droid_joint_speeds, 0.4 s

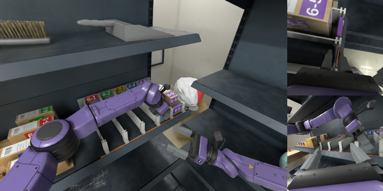R joints 90 76 64 122 56 -40 38, 472 -119 967, 40 90 15, 91 -41 1, 94. L joints 94 3 91 58 72 74 -22, 635 -109 938, 28 -42 -87, -83 -56 0, 22. Torso joints 665. Base. Head 0 34. Camera 138 0 1399, 82 0 -57, 0 -100 0

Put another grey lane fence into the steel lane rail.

[0.00, 0.00, 0.00, 0.00, 0.00, 0.00, 0.00, 0.00, 0.09, -0.03, 0.02, -0.05, 0.03, 0.09, -0.05, 0.77, 0.000, 0.000, 0.000, 0.000, 0.00, 0.00]
